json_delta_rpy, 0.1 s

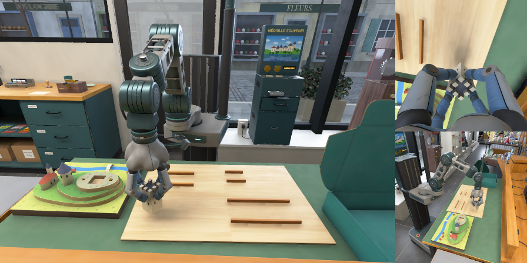R 617 104 105, 0 0 -100, 97 -25 0, 33, tips 0 -26 155, 26 0 156, 0 26 156, -26 0 156. Base. Camera 976 356 476, -86 -28 -42, -32 95 1

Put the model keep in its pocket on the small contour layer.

{"arm": {"position": {"x": -0.6, "y": -1.8, "z": 6.5}, "grip": 0.12}}
